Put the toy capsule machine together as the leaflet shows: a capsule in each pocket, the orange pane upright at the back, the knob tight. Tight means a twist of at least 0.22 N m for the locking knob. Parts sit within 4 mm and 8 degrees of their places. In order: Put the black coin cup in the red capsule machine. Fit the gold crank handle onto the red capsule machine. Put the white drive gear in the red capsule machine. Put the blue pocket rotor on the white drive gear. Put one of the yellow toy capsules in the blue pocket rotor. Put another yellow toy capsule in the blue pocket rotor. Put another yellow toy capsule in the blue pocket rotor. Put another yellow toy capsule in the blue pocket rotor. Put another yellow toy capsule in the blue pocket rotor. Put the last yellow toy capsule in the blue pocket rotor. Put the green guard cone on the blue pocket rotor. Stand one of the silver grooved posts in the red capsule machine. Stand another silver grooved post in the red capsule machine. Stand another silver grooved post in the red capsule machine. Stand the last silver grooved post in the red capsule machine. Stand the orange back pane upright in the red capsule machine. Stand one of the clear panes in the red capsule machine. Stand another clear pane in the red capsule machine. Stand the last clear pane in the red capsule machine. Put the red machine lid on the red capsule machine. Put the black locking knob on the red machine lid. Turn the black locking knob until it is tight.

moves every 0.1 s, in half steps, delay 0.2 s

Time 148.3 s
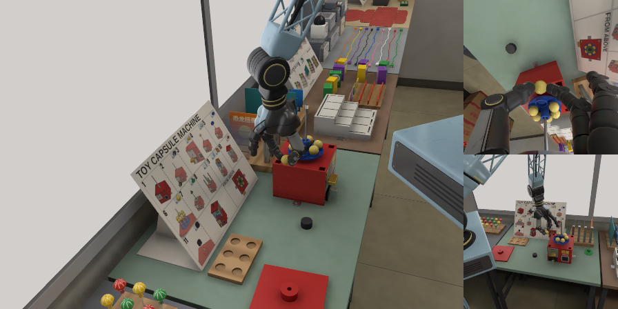C531 R528653496516597516429500571020t500477675i530595677m500520677r470594676e574487483

R542478540507464495500
R538484538507466495500
R532498529506472497500
R520512518504478497500
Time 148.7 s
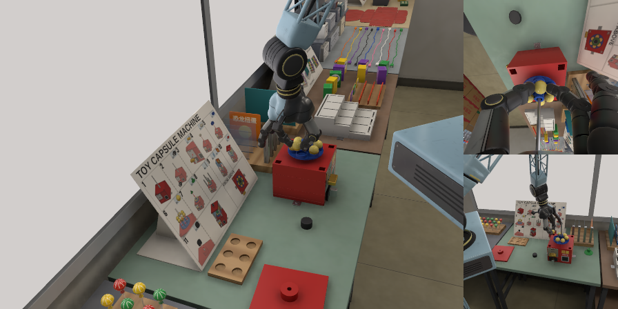C531 R537648505514596525414500550020t500477675i530595677m500520677r470594676e581481481

R509526508
R503530504t500519492m500470486e487522515
R500522500t500507498m500489497e490518513
Rt500499500m500500501e497506505
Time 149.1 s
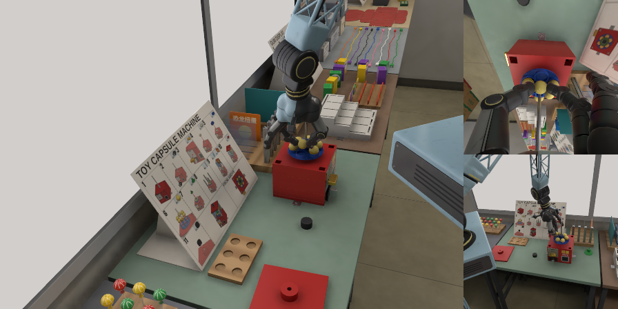C531 R541651508512595528408500539020t500477675i530595677m500520677r470594676e582481481

Rm500501500
Rt500499500
Rt500499500m500500499
Rt500497500i500502499m500502499r500502499
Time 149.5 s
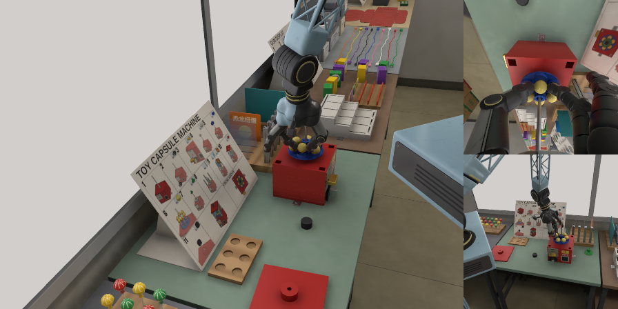C531 R540653508512595528408500539024t500476675i530595677m500522679r470594676e580483483

Rt500494500i500511494m500506500r500511495
Rt500493500i500517491m500507500r500520489
Rt500492500i500520488m500507500
Rt500493501i500516489m500507501r500516490
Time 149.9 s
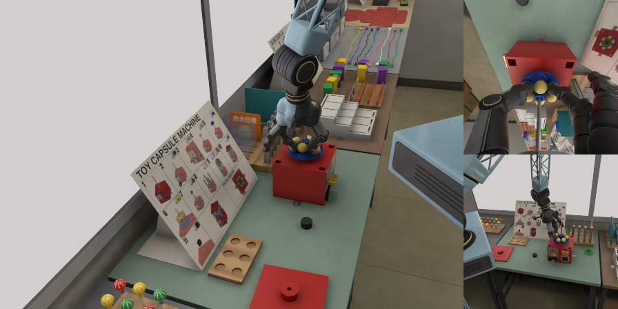C531 R540653508512595528408500539027t500473675i530600674m500524677r470600674e580483483

Ri500512490m500505501r500512492
Ri500509492m500504501r500510492
Rt500500501i500506495
Rt500502500i500504497m500501501r500504496
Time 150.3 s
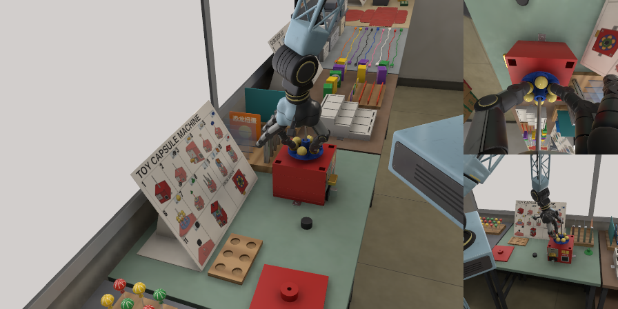C531 R540653508512595528408500539040t500466676i530619661m500530678r470621661e581483483

Rt500503500m500500501
Rm500499501r500503497
Rt500503499m500498500
Rt500504500
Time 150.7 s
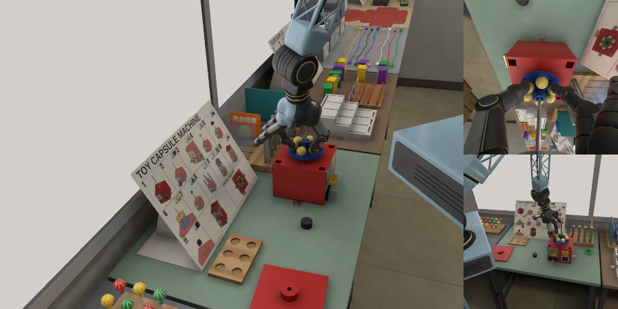C531 R540653508512595528408500539041t500467676i530625657m500531678r470621660e581483483

Rr500503497
Rt500504500m500499500
Rm500499500r500503497
Rt500503499r500503497
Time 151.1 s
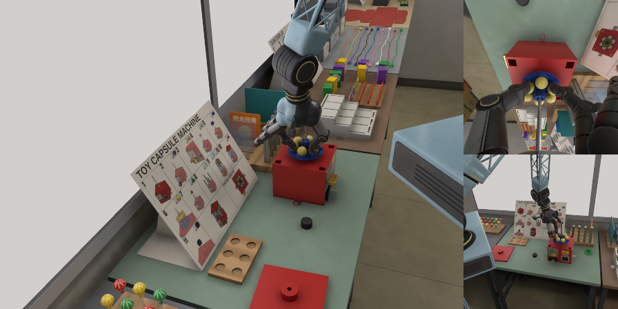C531 R540653508513595528408500539037t500468676i530625657m500529678r470619662e581483483

R499502502r500503497
R499502502502498501500t500504499r500503497
hold
Rt500504499r500505496
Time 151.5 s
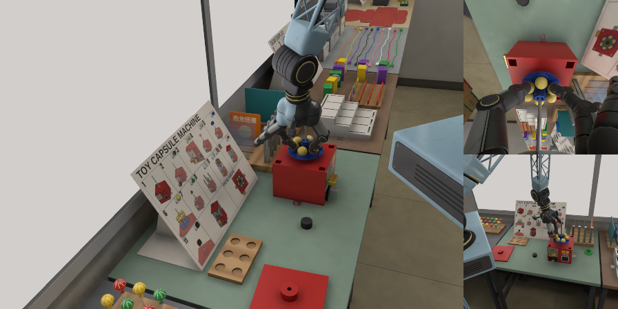C531 R541653508513595528408501539036t500468676i530625657m500528678r470617664e581483483

hold
hold
Rr500505496
Rr500505496
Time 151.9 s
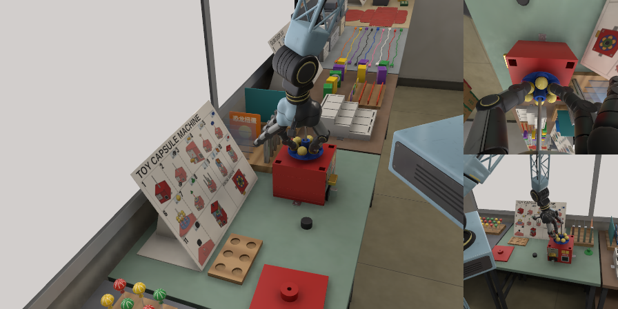C531 R541653508513595529408500539036t500469676i530625657m500528678r470619662e580483483

hold
Rt500504499
hold
hold
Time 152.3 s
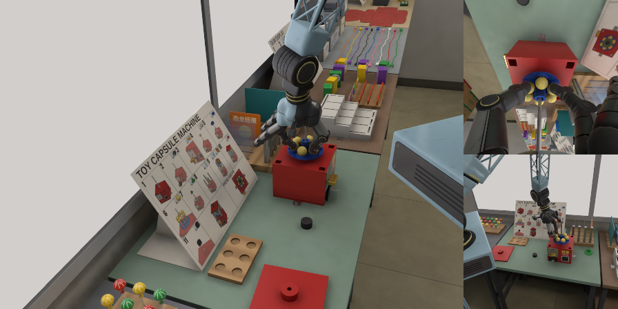C531 R541653508513595529408500539036t500469676i530625657m500528678r470624658e580483483

Rt500505498
hold
hold
hold
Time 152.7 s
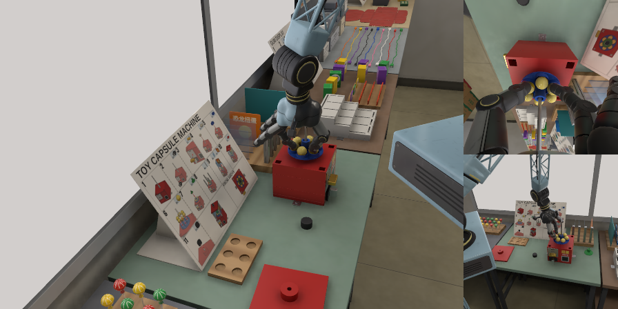C531 R541653508513595529408500539035t500469676i530625657m500528678r470625657e580483483

hold
Rt500502500
hold
Rt500501501
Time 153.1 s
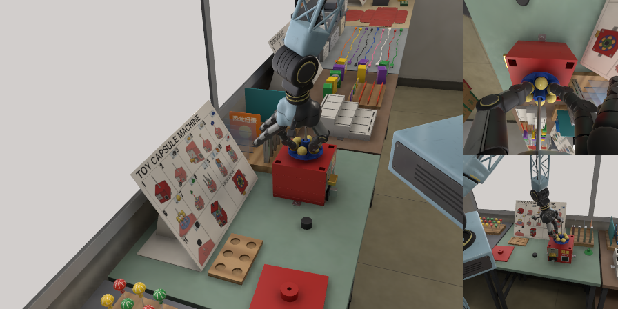C531 R540653508512595529408500539033t500471675i530625657m500528678r470625657e580483483

hold
Rt500500501
hold
hold
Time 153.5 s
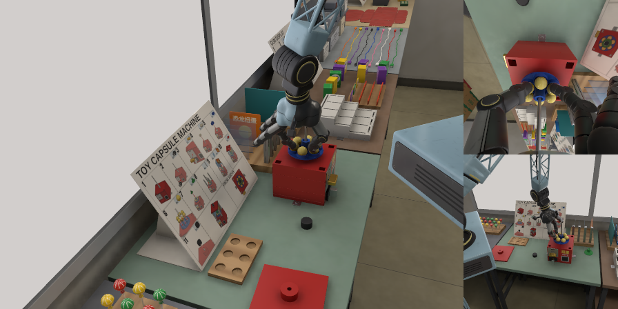C531 R540653508512595529408500539034t500471676i530625657m500528678r470625657e580483483

hold
hold
Rt500499500
hold
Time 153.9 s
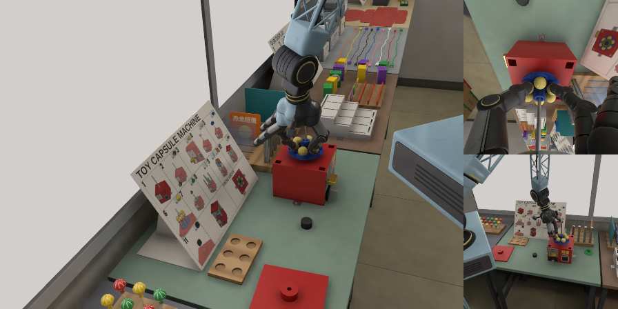C531 R540653508512595529408500539034t500470676i530625657m500528678r470625657e580483483

R500488500t500500499
R496464491499502502500t500501500
R494432485496506503500
R496408486493514505500e561442470
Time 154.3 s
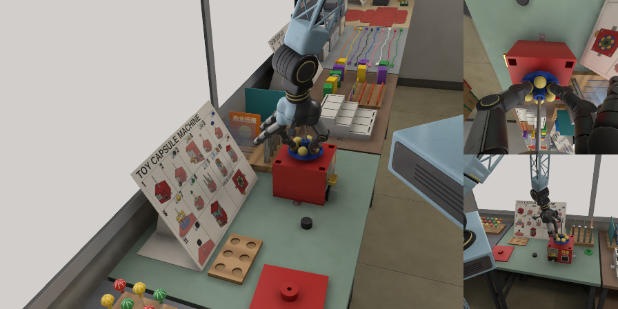C531 R540652508512595529408500539035t500470676i530625657m500528678r470625657e580482482

R503396504490522506500e582442473
R512394523487528507500e592450479
R521406548486530508500e594464491
R530426574487530511500
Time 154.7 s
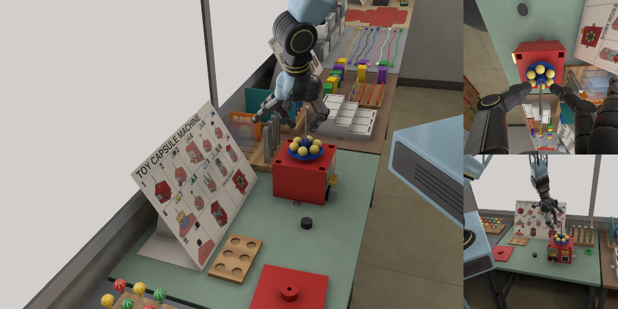C531 R540633507512597523413499549034t500471676i530625657m500528678r470625657e591471476

R535464593487530511500
R534508602487530511500
R528544601489528512500
R524566596491526511500
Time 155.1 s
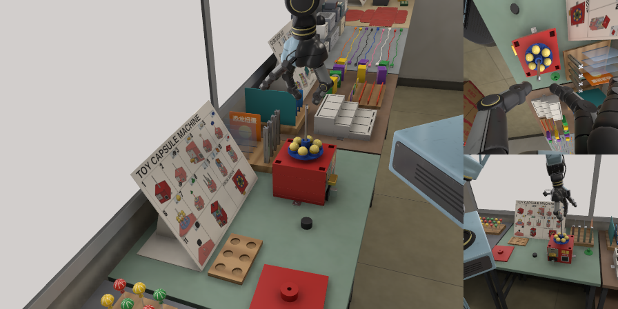C531 R545621521508599512425498566034t500471676i530625657m500528678r470625657e608467477

R518576586494524510500e524576576
R515584580494522510500
R512588576496522511500
R513590571496522511500
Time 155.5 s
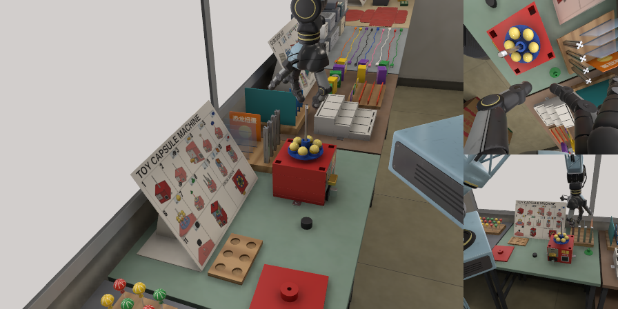C531 R549634540503600504438498579034t500471676i530625657m500528678r470625657e614480492

R510592568499522511500
R509596565499522511500
R506600559498522512500e514594552
R503604552498524512500e518598549
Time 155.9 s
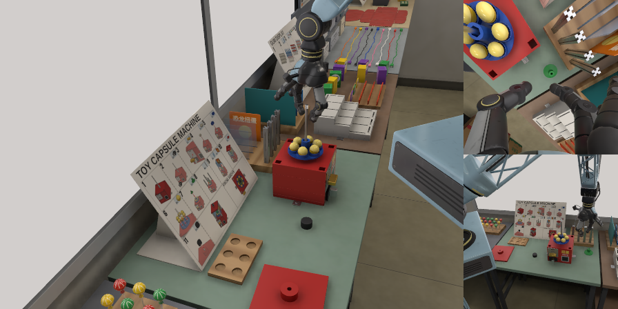C531 R551653554496600501452498587034t500471676i530625657m500528678r470625657e617498505

R502598540499524513500
R497584526500520512500
R496558511502514508500
R496526503
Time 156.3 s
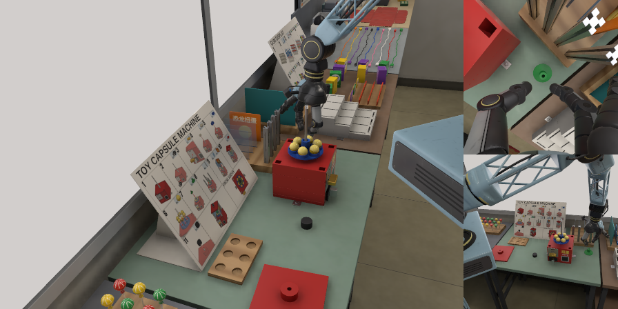C531 R551673564488599499467497594034t500471676i530625657m500528678r470625657e620518515

hold
R498498499
hold
hold
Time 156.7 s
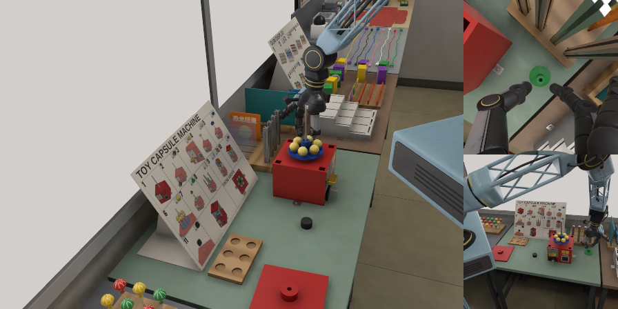C531 R551678565485599500471495596034t500471676i530625657m500528678r470625657e619523517

hold
hold
R496522500
R489542499497500501500
R488550498
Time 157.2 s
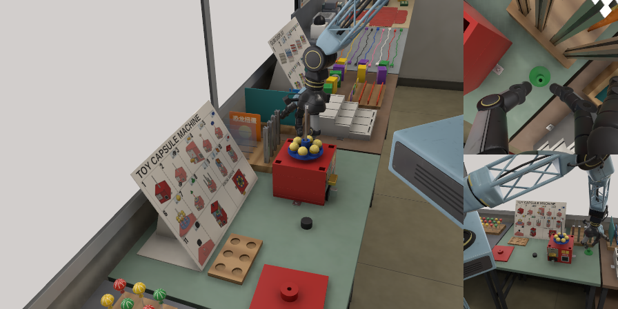C531 R550678565485599500471495596034t500471676i530625657m500528678r470625657e619523517

R493538501t500502500m500498500
R496524500t500505500m500495500
R497512501m500495500
Rt500505500m500495500
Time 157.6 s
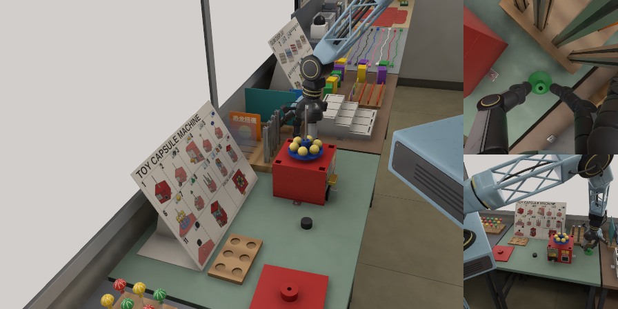C531 R549687565485599499471497596034t500471676i530625657m500528678r470625657e617530519

Rt500505500m500495500
Rt500505500m500495500
Rt500505500m500495500
Rt500505500m500494500
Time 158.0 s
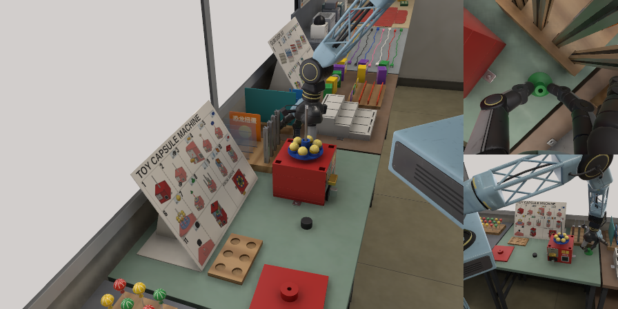C531 R548688565485599499471496596022t500476676i530625657m500522678r470625657e616531519

Rt500506498i500499501m500490496r500498501
Rt500515494i500493506m500476489r500494505
Rt500524488m500463479r500493506
Rt500525488i500492506m500462479r500492506
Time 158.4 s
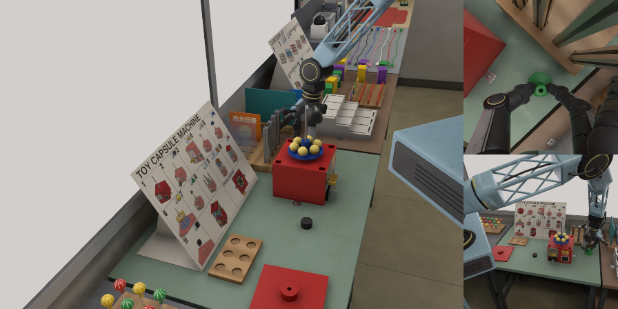C531 R548688565485599499471496596017t500479676i530624657m500519679r470624657e616531519

Rt500526488i500492506m500461479r500492506
Rt500525488i500492506r500492506
Ri500492505r500492505
Ri500492505r500492505
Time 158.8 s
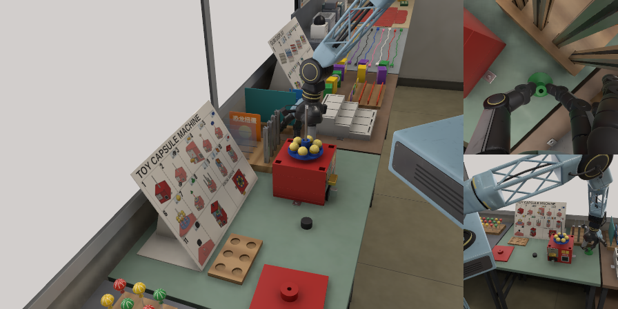C531 R548688565485599499471496596013t500481675i530616664m500518678r470615664e616531519

Ri500492505r500492505
R500496500i500492505r500492505
R500474500i500492505r500492505
R499444497i500494503r500493504
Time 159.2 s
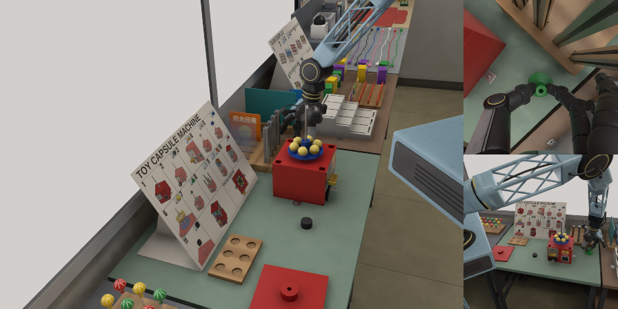C531 R548688565485599499471496596013t500481675i530606670m500518678r470606670e616531519

R499414497e517438482
R498400492e523428476
R497394489i500497501e521422471
R495394484e518424469
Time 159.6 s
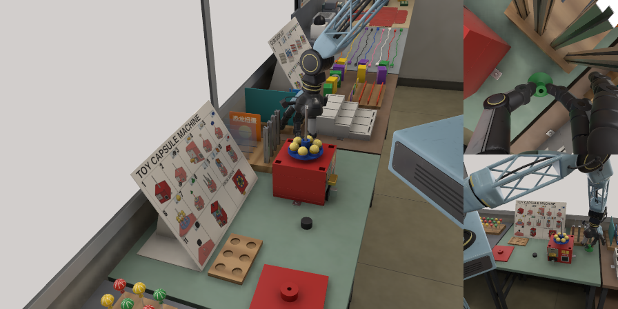C531 R548678565485599500471496596013t500481675i530598675m500518678r470598675e618524517

R492394477e517424466
R491396472e514426462
R488400461e512426458
R484404452e507426456
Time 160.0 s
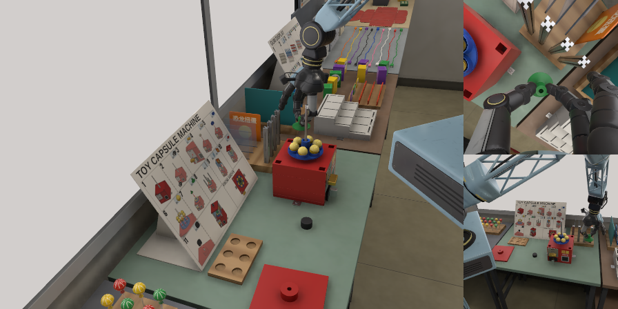C531 R547657561485599500471495596013t500481675i530595676m500518678r470597676e621507511

R481410444e501428453
R477418434e500432452
R474430424
R471440417
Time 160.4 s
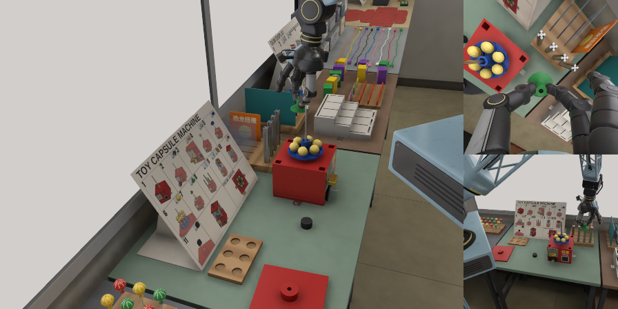C531 R544637552485599500471495596013t500481675i530595676m500518678r470597676e623491501

R469448412
R468454406
R468456406
R470462407e485458453
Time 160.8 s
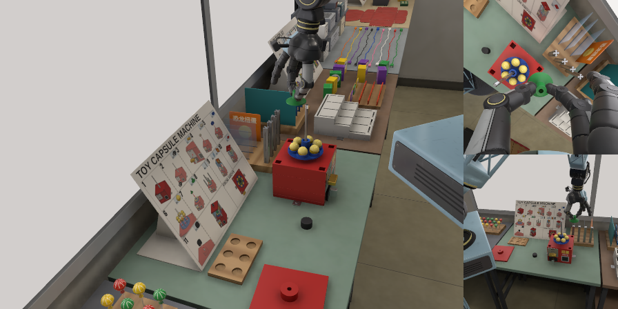C531 R539624535485599500471495596013t500481675i530595676m500518678r470597676e621478490

R473476421
R480490438
R487498465
hold
